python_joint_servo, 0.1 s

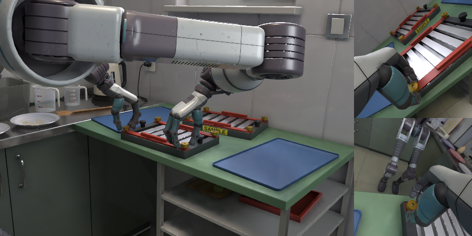R joints 113 42 -103 103 120 -81 -103, 565 -121 58, 0 0 -100, -92 39 0, 35, tips 21 30 153, 30 86 154, 5 86 154. L joints 96 62 -92 140 30 -76 81, 533 161 59, 0 0 -100, -100 10 0, 35, tips 22 -30 153, 30 -86 155, 5 -85 154. Torso joints 435. Base. Camera -315 -945 477, 69 67 -27, 71 -71 2
right.servo_j([1.968, 0.734, -1.798, 1.793, 2.102, -1.413, -1.795])
right.gripper.move(0.035)
right.move_thumb(0.021, 0.030, 0.153)
right.move_index(0.030, 0.086, 0.154)
right.move_middle(0.005, 0.086, 0.154)
left.servo_j([1.667, 1.085, -1.613, 2.449, 0.525, -1.322, 1.407])
left.gripper.move(0.035)
left.move_thumb(0.022, -0.030, 0.153)
left.move_index(0.030, -0.086, 0.155)
left.move_middle(0.005, -0.085, 0.154)
torso.move(0.435)
base.move(0.000, 0.000, 0.000)

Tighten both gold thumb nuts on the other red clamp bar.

right.servo_j([1.968, 0.735, -1.798, 1.793, 2.102, -1.414, -1.797])
right.gripper.move(0.023)
right.move_thumb(0.021, 0.038, 0.153)
right.move_index(0.030, 0.078, 0.154)
right.move_middle(0.006, 0.080, 0.154)
left.servo_j([1.666, 1.085, -1.614, 2.447, 0.523, -1.319, 1.406])
left.gripper.move(0.025)
left.move_thumb(0.021, -0.037, 0.153)
left.move_index(0.030, -0.081, 0.155)
left.move_middle(0.005, -0.081, 0.154)
